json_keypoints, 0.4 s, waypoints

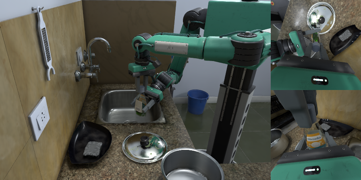R 565 -237 1023, 93 -1 -36, -1 -100 1, 64. L 549 -237 1113, 0 0 -100, 94 -35 1, 27. Camera 1190 297 1518, -67 -60 -44, -67 74 1
{"right": {"points": [453.3, -235.1, 1066.9, 565.6, -194.9, 1022.9, 564.4, -279.0, 1023.4]}, "left": {"points": [548.2, -236.8, 1233.5, 570.7, -245.4, 1113.6, 526.9, -229.3, 1113.4]}}

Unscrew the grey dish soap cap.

{"right": {"points": [453.6, -235.7, 1067.1, 565.7, -200.1, 1023.1, 564.6, -274.5, 1022.8]}, "left": {"points": [547.9, -235.4, 1234.5, 556.7, -230.4, 1114.5, 540.6, -242.3, 1114.5]}}
